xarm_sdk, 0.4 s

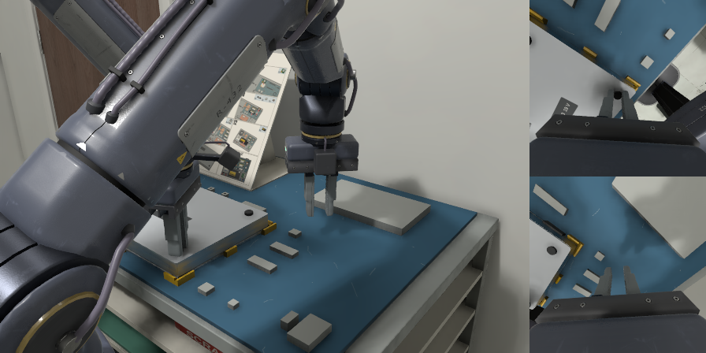R 571 -121 70, 0 0 -100, 70 -71 0, 21. L 361 -5 53, 0 1 -100, -87 -49 0, 14. Base. Camera -31 -531 431, 69 61 -39, 66 -75 -2
right.set_servo_cartesian([570.6, -121.3, 70.1, 179.8, -0.2, 44.7])
right.set_gripper_position(163)
left.set_servo_cartesian([360.5, -5.5, 52.8, -179.9, 0.6, -60.4])
left.set_gripper_position(108)
base.move(0.0, 0.0, 0.0)

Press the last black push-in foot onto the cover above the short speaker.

right.set_servo_cartesian([570.6, -121.4, 69.8, 179.8, -0.2, 44.6])
left.set_servo_cartesian([360.7, -5.4, 55.2, -179.9, 0.8, -60.5])
left.set_gripper_position(224)
base.move(-0.1, 0.1, 0.0)
